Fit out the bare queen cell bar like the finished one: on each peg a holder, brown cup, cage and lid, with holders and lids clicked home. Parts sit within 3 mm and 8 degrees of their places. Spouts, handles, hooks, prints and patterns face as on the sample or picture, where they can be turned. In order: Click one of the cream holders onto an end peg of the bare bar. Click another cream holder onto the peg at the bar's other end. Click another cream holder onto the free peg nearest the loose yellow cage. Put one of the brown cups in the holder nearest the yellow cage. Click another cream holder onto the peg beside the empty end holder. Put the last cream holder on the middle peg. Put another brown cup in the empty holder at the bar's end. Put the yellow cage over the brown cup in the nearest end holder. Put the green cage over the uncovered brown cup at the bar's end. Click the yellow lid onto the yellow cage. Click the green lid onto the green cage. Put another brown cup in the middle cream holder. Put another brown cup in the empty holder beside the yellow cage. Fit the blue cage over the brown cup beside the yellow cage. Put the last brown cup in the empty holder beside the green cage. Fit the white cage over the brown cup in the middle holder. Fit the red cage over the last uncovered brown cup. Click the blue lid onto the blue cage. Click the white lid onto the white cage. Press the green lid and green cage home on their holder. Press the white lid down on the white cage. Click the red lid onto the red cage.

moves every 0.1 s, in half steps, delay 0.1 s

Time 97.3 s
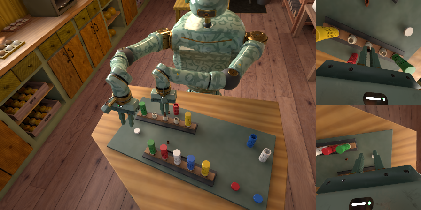C548 R453661374493598484407499536027e449628451 L492683404497599484402500519010e565643414

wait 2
L501506504
L502514506
L503516503
L503516501
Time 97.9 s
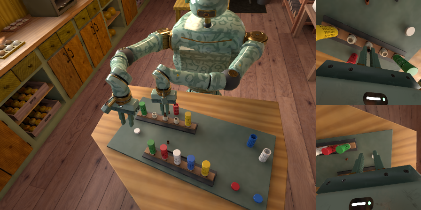C548 R453661374493598484407499536027e449628451 L492685404497599484402500519010e565644414

L501518502
L501522502
L500522500
L500526500
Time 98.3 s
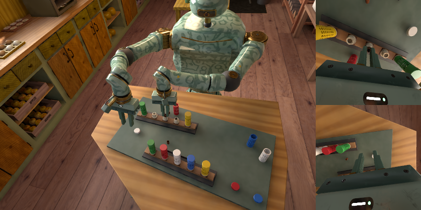C548 R453660375492598484407499536027e449628451 L492687405496598483402500519011e565646413

hold
hold
L502512499
L502504499
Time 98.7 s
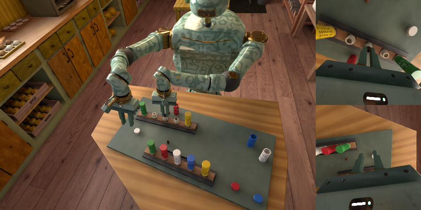C548 R453661375493598484407499536027e449628451 L492687405496598483402500519010e565646413

L502502499
hold
hold
hold
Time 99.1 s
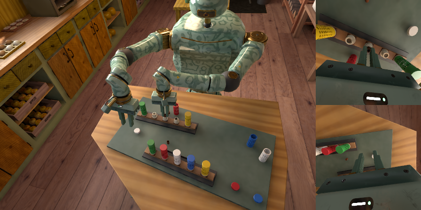C548 R453661374493598484407499536027e449628451 L492687405497599484402500519010e565646413

L502500499
L503498501
hold
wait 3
L500500500500500500515
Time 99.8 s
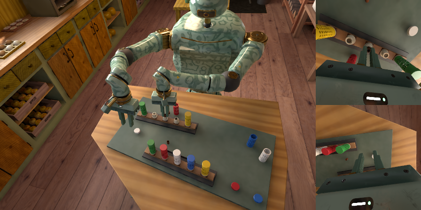C548 R453661374493598484407499536027e449628451 L492687405497599484402500519010e565646413

hold
L501500502
hold
L503494501
L504472501
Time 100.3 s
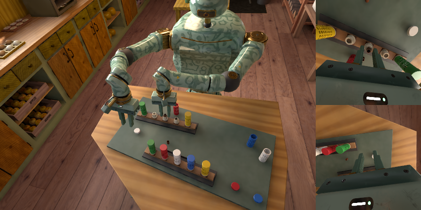C548 R453661374493598484407499536027e449628451 L492687405497599484402500519025e565646413

L508448498
R507504508500502500500 L524432490500502500500
R516510518502506499500e486496510 L545428482500506500519
R533516534504512499500 L570436470500508500500
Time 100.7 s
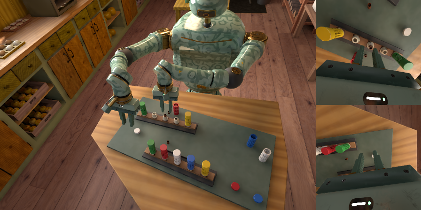C548 R453661375493598484407499537027e448628452 L496676403497599484402500520028e567640412

R549518550506518498500 L589448462499510498500
R562522565507522496500 L600464458499510498500
R569528575509524495500 L604478457500510500500
R574532577509526495500 L603490455502510499500e597514470
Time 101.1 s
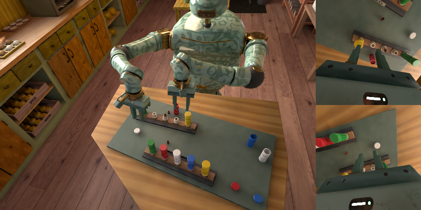C548 R466667388493599489414499551027e441627458 L517666394495599484404500528044e589634402

R574532576508526493500 L603500455501512497500
R574536576508526493500 L603508455499512498500
R574540576508526493500 L603514455499512498500
R576544575508526493500 L605520455500510500500
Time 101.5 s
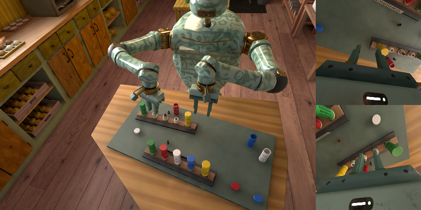C548 R482675404495600495425500566027e439626462 L539667384494599484407500536044e609639398

R570546570506524494500 L604522457502510499500e591542503
R558552557506520494500 L604524457501510497500e586534509
R543556543505514494500 L601524456499512498500e586526515
R525552526503508497500 L601524456499512498500
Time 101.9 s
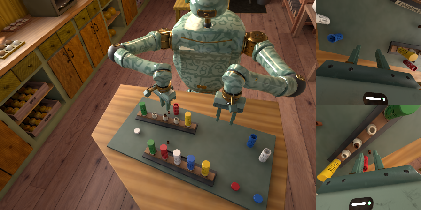C548 R494686416499600499435500576027e438629461 L561672375493599485410500544044e629647400

R512542513 L600524458500510500500
R504524505 L591524461500508500500
L578524467499508498500
L556520476499506498500
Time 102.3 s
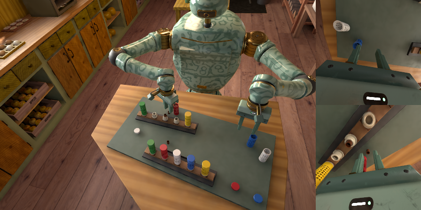C548 R496692417499600500436500577027e438633460 L578677367491599486413499549044e640652404

L534516487
L515508495
R500500500500502500500 L504502499
hold
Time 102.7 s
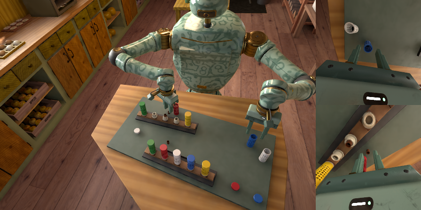C548 R496692417499600500437500577027e438633460 L584680364491599486414500551044e645655407

hold
L501498502
hold
R501502502 L501502502
R501508502 L500512500500502500500
R502514499 L500520500
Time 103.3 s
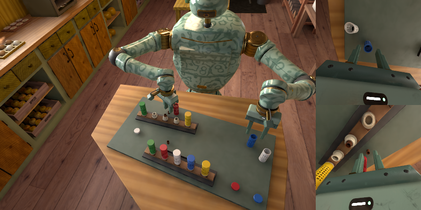C548 R496692417499600500437500578027e438633460 L584681364492599486414500551044e645656407

R500518500 L501524502
R501516502 L501526502
R501512502 L502524499
R500506500 L500518500
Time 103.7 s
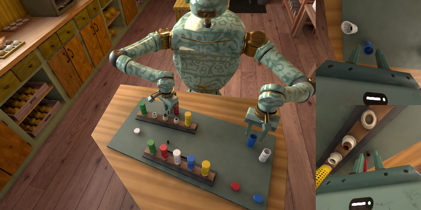C548 R496696417499600500437500578027e438635460 L584685364491599486414500552044e645659407

L501512502
L501506502
hold
hold
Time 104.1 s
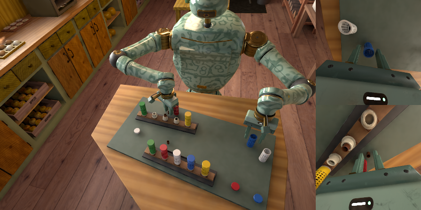C548 R496697417499600500437500578027e438636460 L584688364491599486415500552044e646661408

R501498502499498498481 L501500502500500500482
hold
R501500502500500500500 L500498500
R500500500500500500497 L500498500500500500497
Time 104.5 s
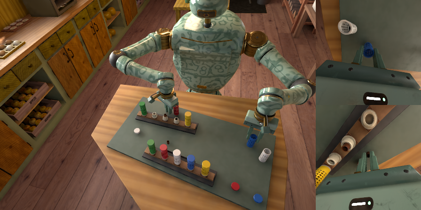C548 R496696417500600500436500577010e438636460 L584689364491599486415500552027e646661408

hold
hold
R501496502 L501496502500500500496
R501478502500502500500 L499482503500500500509
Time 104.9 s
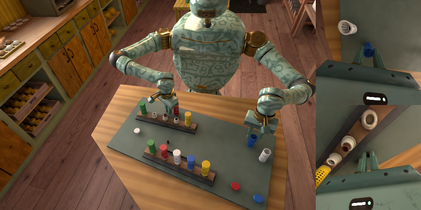C548 R496696417500600500436500577010e438636460 L584688364491599486415500552027e646661408

R500456500 L498468507500502500500
R498444501 L489458518500508500500
R503444495501500502500 L478454532500516500500
R518442463 L465452549500522500500
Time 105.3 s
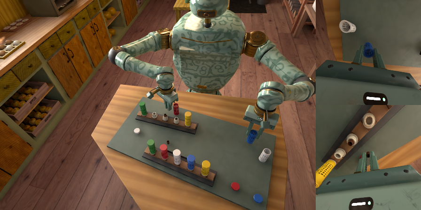C548 R496688417500600500437501578010e438631461 L583682367491599487417500555027e645657407

R535446431500500500500 L456450560500528500500
R542472414 L452450567500532500500
R539500417 L449452570500534500500
R524516449 L447454573503534501500
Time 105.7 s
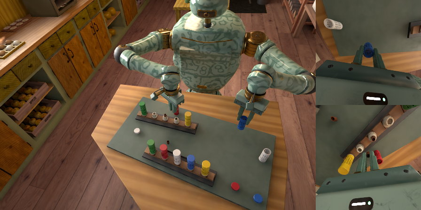C548 R504680400500600501437499578010e451626450 L572670381488599488432501574027e642647404

R509516482 L447458573503534501500
L447462573500534500500e469454489
R501502502 L449470572500532500500e468452491
L455480564503530501500
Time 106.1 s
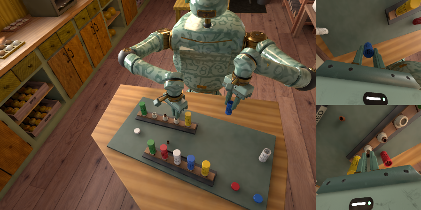C548 R505682398500600500437500578010e453628448 L561662396486599492452501588027e635638401

L461488556503526501500
L473494540500518500500
L483498526500510500500
hold
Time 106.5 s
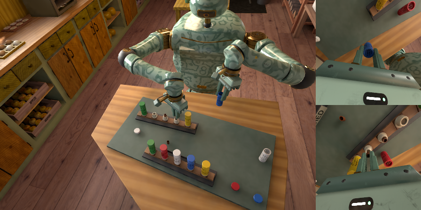C548 R505682398500600500437500578010e453628448 L555661405485599494465500594027e629636400

L497500505501502502500
hold
hold
R499506503
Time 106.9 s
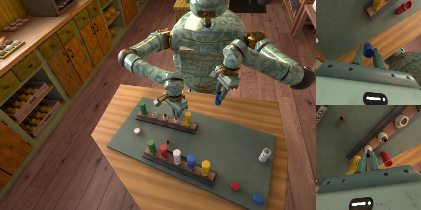C548 R505682398500600500437500578010e453628448 L555661405484599495466499594027e629636400

R498514501
R500516500
R501514502
R501516502
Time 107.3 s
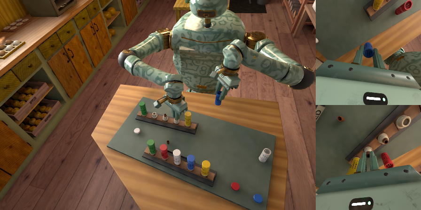C548 R505685398500600500437500578010e453630448 L555661405484599495466499594027e629636400

R501520502
R500520500 L500498500
R501518502
R501520502
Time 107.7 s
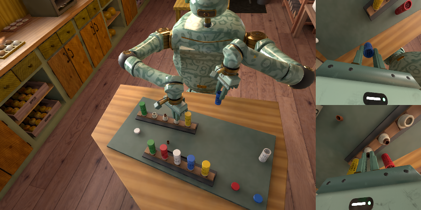C548 R505687398500600499437501578010e453631448 L555661406484599495466499594027e629636400

R501516502
R500508500
R500500500
R500498500
hold
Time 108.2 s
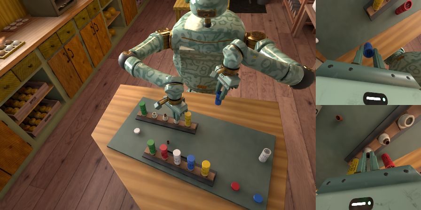C548 R505687398500600500437500578010e453631448 L555661405484599495466499594027e629636400

hold
hold
R500496500
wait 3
R501498502500498500515
hold
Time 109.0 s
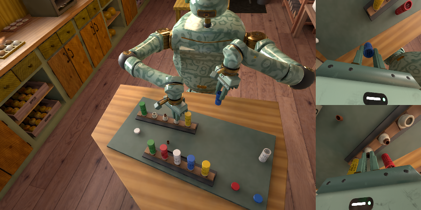C548 R505687398500600500437500577012e453631448 L555661405484599495466499594027e629636400

hold
hold
R493486498 L496494499
R486466494498498501500 L485486498
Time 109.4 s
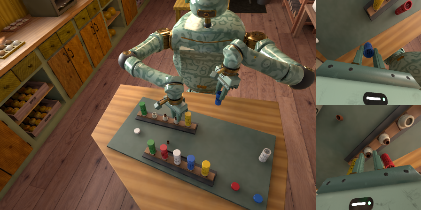C548 R504686398500600500436500577025e453630448 L554661405484599495466499594027e628636400

R467448489497492503500 L465480496
R446444481497484505500 L442476495
R427444473495478506503 L422474491
R412446467494474506500 L406476487
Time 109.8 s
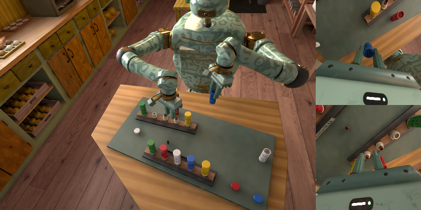C548 R494675393497600497429500570028e450626451 L543656403485599495466499594027e617631399

R405450465494472506500 L400484487
R405454463492472507500 L398492488
R407458462492472507500 L398506488
R407464462491472505500 L400524487e403528518
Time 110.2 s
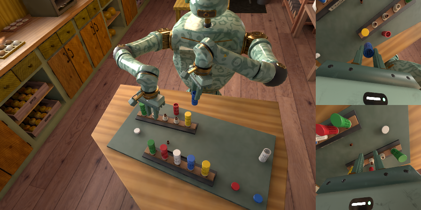C548 R473665386494599492416499554028e446626454 L521655401485599495465499594027e596630401

R412472465491474505500 L413546489e415548518
R419482469491476505500 L432566490
R438490475493480504500 L456568495
R461498483495488504500 L479558498
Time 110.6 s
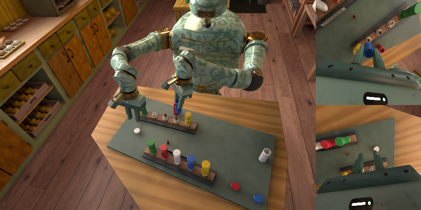C548 R456661379494599486408500538028e445628454 L506667398485599495465500594027e582640404

R480498489497494503500 L492538500
L500516500
R500500500498500501500
hold
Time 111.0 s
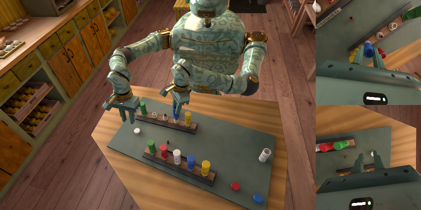C548 R453660378493599484406499535028e446629454 L505672398484599494466500594027e581644404

hold
R501498502 L499510503
L499520503499500498500
L499522503
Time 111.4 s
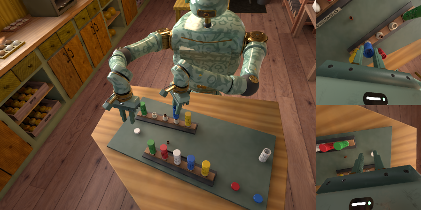C548 R453661378493598484407499536028e445629454 L505673399484599494466500594027e581645404

L501520502
L501518502
L502516499
L500516500
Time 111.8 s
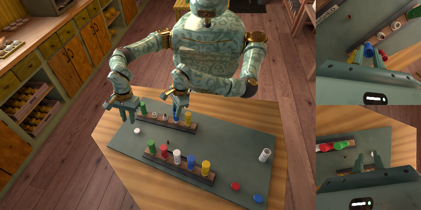C548 R453660378493598484407499536028e445629454 L505677399485599494466500594027e581649404

L500522500
L500524500
L502522499
hold
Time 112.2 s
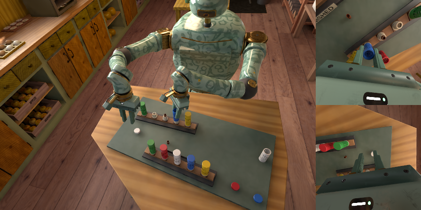C548 R453661378493598484407499536028e445629454 L505681399485599494466500594027e582651405

L500510500
hold
hold
L500492500
L501478502
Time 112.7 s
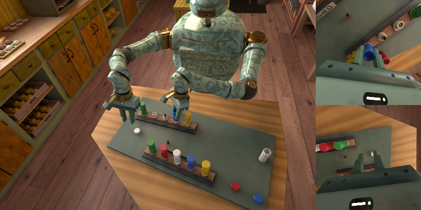C548 R453660378493598484407499536028e445629454 L505682399485599494466500594027e582652405

L501464502
L501462504
L501478502
hold
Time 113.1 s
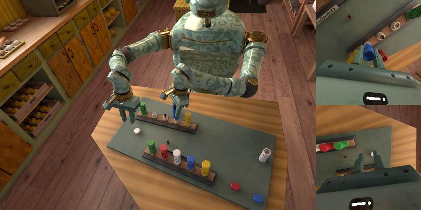C548 R453660378493598484407499536028e445629454 L505676399485599494466500594027e581647404

hold
hold
L503508501501500502500
L504520499499500503500
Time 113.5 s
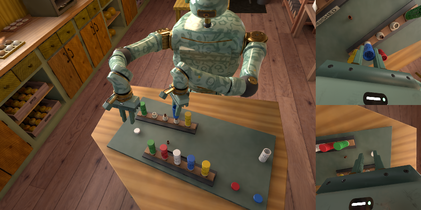C548 R453661378493598484407499536028e445629454 L505675399485599494466500594027e581647404

L504524499
L501520502
L501518502
L501518502
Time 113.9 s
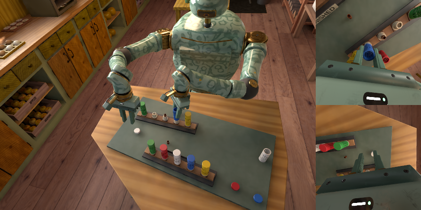C548 R453661378493598484407499536028e445629454 L505680398484598494466500594027e582651404

L500516500
L500520500
L500524500e499526504
L502522499
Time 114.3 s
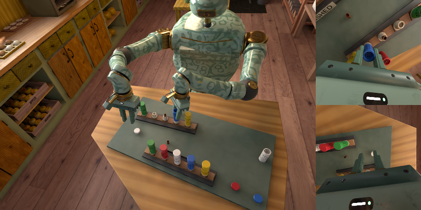C548 R453660378493598484407499536028e445629454 L505683399483598494466500594027e582654405

L502516499
L500510500
hold
hold
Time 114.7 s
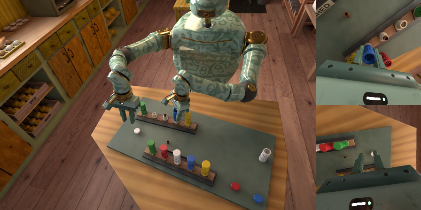C548 R453660378493598484407499536028e445629454 L505685399483598494466500594027e582656405

L501506497500490500500
L501504497500480500500
L501504497500480500500
L504504499500486500500
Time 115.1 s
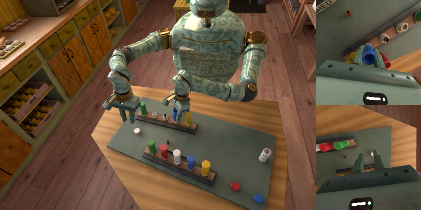C548 R453660378493598484407499536028e445629454 L505685399484598493458500591027e582655405

L503504501499498498500
L501504502499510498500
L498504501499520498500
L497504499500524500500
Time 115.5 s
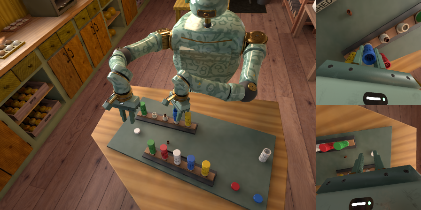C548 R453660378493598484407499536028e445629454 L505686399484598493462500592027e582655405

L500504500500514500500
L502504499500500500500
hold
hold
